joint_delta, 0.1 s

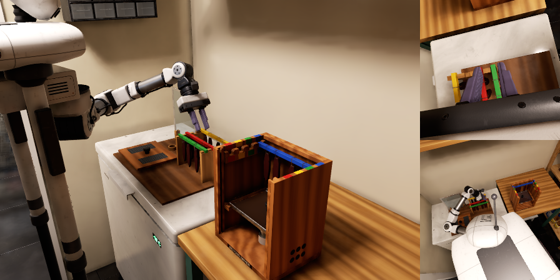R joints -52 82 69 117 69 83 33, 645 -148 1082, -10 -56 -83, -99 17 0, 26. Torso joints 687. Base. Camera -124 -1018 1504, 63 68 -38, 73 -69 -3

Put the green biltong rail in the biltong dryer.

R466481505494496515539500 B500500500
